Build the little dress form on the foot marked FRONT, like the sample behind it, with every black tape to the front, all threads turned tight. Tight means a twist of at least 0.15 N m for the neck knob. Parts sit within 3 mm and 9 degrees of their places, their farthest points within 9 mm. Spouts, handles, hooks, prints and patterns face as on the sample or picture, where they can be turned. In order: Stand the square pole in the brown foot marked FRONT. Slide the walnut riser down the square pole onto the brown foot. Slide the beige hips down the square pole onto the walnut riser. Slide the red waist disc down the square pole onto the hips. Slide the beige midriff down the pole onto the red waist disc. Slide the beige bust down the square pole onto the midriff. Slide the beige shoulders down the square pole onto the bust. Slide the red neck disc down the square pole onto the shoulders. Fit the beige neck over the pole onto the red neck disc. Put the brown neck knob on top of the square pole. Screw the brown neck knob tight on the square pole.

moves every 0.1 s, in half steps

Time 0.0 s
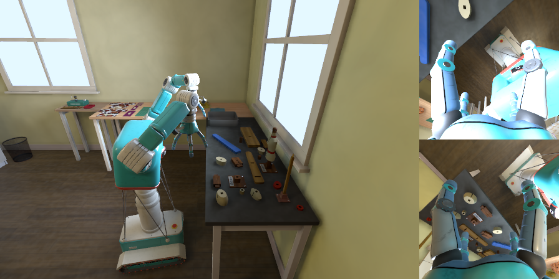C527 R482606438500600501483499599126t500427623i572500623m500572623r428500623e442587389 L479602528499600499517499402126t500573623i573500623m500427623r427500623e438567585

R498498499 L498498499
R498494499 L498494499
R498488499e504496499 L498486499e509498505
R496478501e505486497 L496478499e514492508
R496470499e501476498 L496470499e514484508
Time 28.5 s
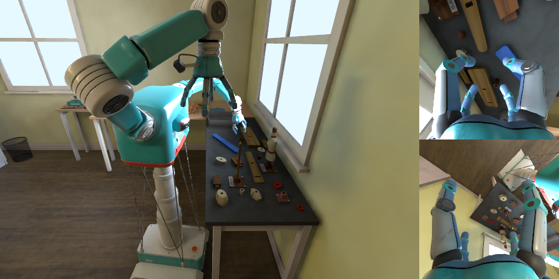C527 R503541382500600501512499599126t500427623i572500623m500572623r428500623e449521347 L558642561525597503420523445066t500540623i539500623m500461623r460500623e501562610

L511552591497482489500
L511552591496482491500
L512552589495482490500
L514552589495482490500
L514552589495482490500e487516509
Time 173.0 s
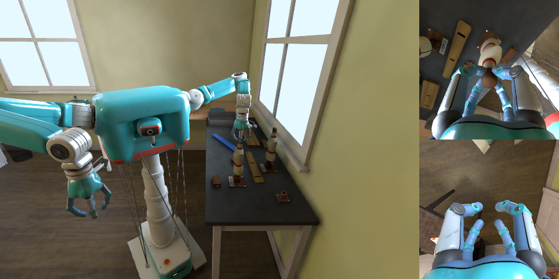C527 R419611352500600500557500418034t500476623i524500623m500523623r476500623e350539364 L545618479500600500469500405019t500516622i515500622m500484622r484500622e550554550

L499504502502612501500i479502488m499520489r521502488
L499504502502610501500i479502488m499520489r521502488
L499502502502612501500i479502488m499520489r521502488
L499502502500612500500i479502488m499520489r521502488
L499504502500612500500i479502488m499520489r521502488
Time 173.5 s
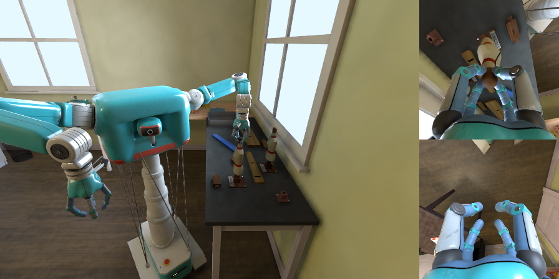C527 R419611352500600500557500418034t500476623i524500623m500523623r476500623e350539364 L545618479500600500406500466019t500516622i515500622m500484622r484500622e550554550

L499504502502610501500i479502488m499520489r521502488
L499502502502610501500i479502488m499520489r521502489
L499502502502612501500i479502488m499520489r521502489
L499504502500612500500i479502488m499520489r521502488
L499504502500612500500i479502488m499520489r521502488
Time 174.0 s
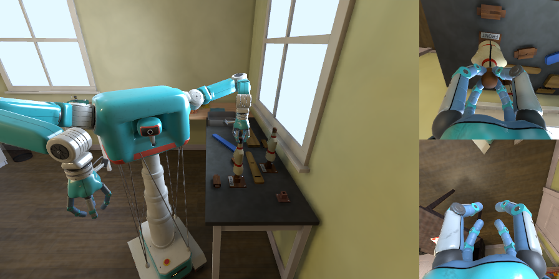C527 R419611352500600500557500418034t500476623i524500623m500523623r476500623e350539364 L545618479500600500428500569019t500516622i515500622m500484622r484500622e550555550

L499502502502612499500i479502488m499520489r521502488
L499504502502604499500i479502488m499520489r521502488
L499504502500566500500i479502488m499520489r521502488
L499502502500526500500i480502488m499520489r521502488
Li480503488m499520489r521503488
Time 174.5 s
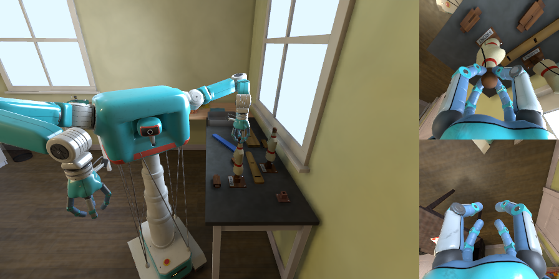C527 R419611352500600500557500418034t500476623i524500623m500523623r476500623e350539364 L545618479500600499489501599019t500516622i515500622m500484622r484500622e550555551

Li480503488m499520489r521503488
Lt500490495i484502492m499515492r516502492
L499498502t500497499i494501498m500506498r506501498
L499496502t500501500i501500500m500499500r499500500
L499496502t500502500i502500500m500498500r498500500
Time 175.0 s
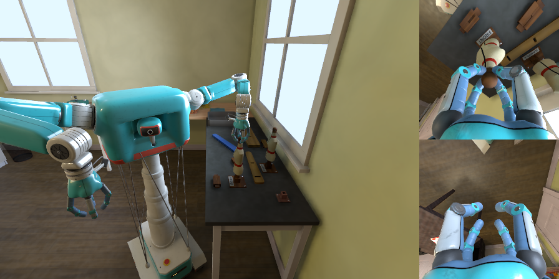C527 R419611352500600500557500418034t500476623i524500623m500523623r476500623e350539364 L545618479500600500490500599021t500517622i517500623m500483623r483500623e550555551

L499496502500494500500t500503500i503500500m500497500r497500500
L499496502500456500500t500504500i503500500m500497500r497500500
L500496500500414500500
L498498499498392501500t500501500i503500500m500497500r498500500e499494498
L500498500498388501500t500501500i503500500m500497500r498500500
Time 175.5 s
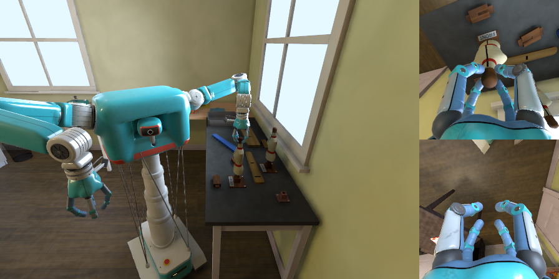C527 R419611352500600500557500418034t500476623i524500623m500523623r476500623e350539364 L545618479500600500441500581029t500522622i520500623m500479623r479500623e550555550

L499496502498388499500t500501500i503500500r498500500
L499498504500390500500m500498500r498500500
L499498502500388500500t500501500
L499498502500388500500i501500500
L498498499498388499500
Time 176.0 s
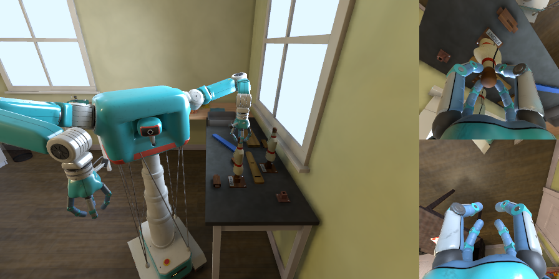C527 R419611352500600500557500418034t500476623i524500623m500523623r476500623e350539364 L545618479500600500400500492033t500523622i523500623m500477623r477500623e550554550

L498498501498388499500
L499496502498388499500
L499496502500390500500
L500498500498390501500
L500498500498388499500
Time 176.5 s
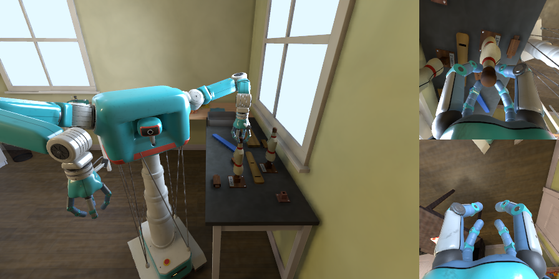C527 R419611352500600500557500418034t500476623i524500623m500523623r476500623e350539364 L545618479500600500455500411033t500523622i523500623m500477623r477500623e550554551

L499498502500388500500
L498498501500388500500
L498498501498388499500
L499496502498388499500
L499496502498388499500
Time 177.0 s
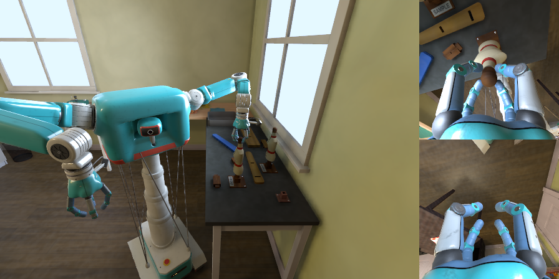C527 R419611352500600500557500418034t500476623i524500623m500523623r476500623e350539364 L545618479500600500554500416033t500523622i523500623m500477623r477500623e549554551

L500498500500390500500
L500498500500390500500
L500498500498388499500
L498496501498388499500
L498496501498388501500e498492501
